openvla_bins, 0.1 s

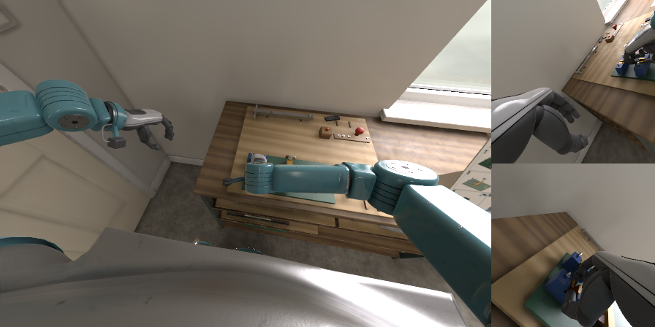R 39 43 610, 3 52 86, 16 -85 51, 4, tips 17 33 107, 19 59 108, 7 45 63. L -257 -70 506, 0 53 85, -49 74 -46, 33, tips 15 -23 124, 23 -70 126, 7 -71 126. Base. Camera 590, 0 -53 -84

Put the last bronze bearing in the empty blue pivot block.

128 128 128 128 128 128 0 128 126 129 127 131 130 128 128 128 128 128 128 128 128 128 88 128 128 128 128 128 128 128 128 128 128 128 128
